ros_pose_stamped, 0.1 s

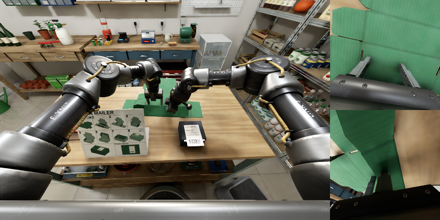R 594 -21 899, 33 28 -90, -94 16 -29, 0. L 671 68 876, 15 -1 -99, -6 -100 0, 79. Base. Head 0 49. Camera 122 0 1418, 67 0 -75, 0 -100 0
right_pose: {position: {x: 0.5941, y: -0.0207, z: 0.8987}, orientation: {x: -0.647, y: 0.730, z: -0.004, w: 0.220}}
right_gripper: {position: 0.0000}
left_pose: {position: {x: 0.6714, y: 0.0683, z: 0.8761}, orientation: {x: 0.997, y: -0.032, z: 0.077, w: 0.003}}
left_gripper: {position: 0.0792}
base: {forward: 0.0000, left: 0.0000, turn_left: 0.000}
head: {pan: 0.000, tilt: 0.848}

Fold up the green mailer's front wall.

right_pose: {position: {x: 0.6007, y: -0.0223, z: 0.8880}, orientation: {x: -0.646, y: 0.732, z: -0.005, w: 0.217}}
left_pose: {position: {x: 0.6721, y: 0.0686, z: 0.8640}, orientation: {x: 0.997, y: -0.034, z: 0.070, w: 0.003}}
head: {pan: -0.001, tilt: 0.847}
